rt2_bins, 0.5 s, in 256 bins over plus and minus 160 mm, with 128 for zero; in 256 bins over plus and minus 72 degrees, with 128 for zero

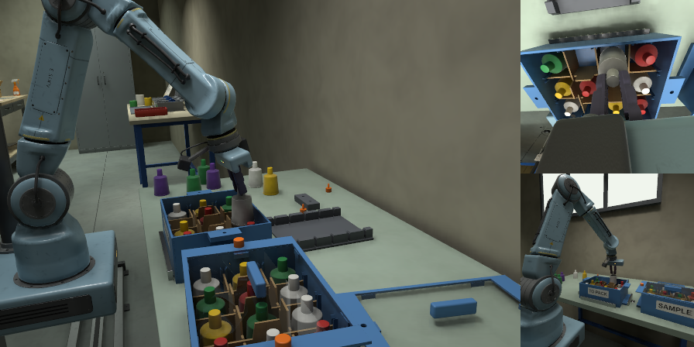R 460 -126 147, 24 2 -97, 12 -99 1, 15. Base. Camera 253 -996 401, 27 93 -25, 95 -29 -4

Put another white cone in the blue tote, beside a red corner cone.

0 128 128 86 128 128 128 254 128 128 128
